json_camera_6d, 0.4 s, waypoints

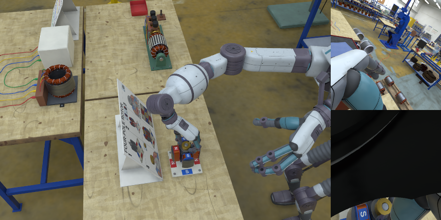R 91 149 1336, 1 64 77, 87 38 -32, 36, tips 21 28 153, 33 84 155, 9 85 154. L 250 89 832, -83 19 52, 21 -77 61, 119, tips 21 14 152, 30 -130 154, 6 -130 154. Base. Camera 1267, 0 -65 -76
{"right": {"position": [0.091, 0.149, 1.336], "rotation": [0.500, -0.669, 0.550, 0.866, 0.381, -0.324], "gripper": 0.036, "thumb": [0.021, 0.028, 0.153], "index": [0.033, 0.084, 0.155], "middle": [0.009, 0.085, 0.154]}, "left": {"position": [0.250, 0.089, 0.832], "rotation": [-0.515, -0.615, -0.597, 0.207, -0.765, 0.609], "gripper": 0.119, "thumb": [0.021, 0.014, 0.152], "index": [0.030, -0.130, 0.154], "middle": [0.006, -0.130, 0.154]}, "base": [0.000, 0.000, 0.000]}

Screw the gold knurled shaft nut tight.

{"right": {"position": [0.093, 0.150, 1.336], "rotation": [0.812, -0.453, 0.368, 0.584, 0.622, -0.521], "gripper": 0.018, "thumb": [0.022, 0.035, 0.152], "index": [0.033, 0.078, 0.154], "middle": [0.009, 0.080, 0.153]}, "left": {"position": [0.250, 0.088, 0.832], "rotation": [-0.515, -0.615, -0.597, 0.207, -0.765, 0.610], "gripper": 0.119, "thumb": [0.021, 0.014, 0.152], "index": [0.030, -0.130, 0.154], "middle": [0.006, -0.130, 0.154]}, "base": [0.000, 0.000, 0.000]}
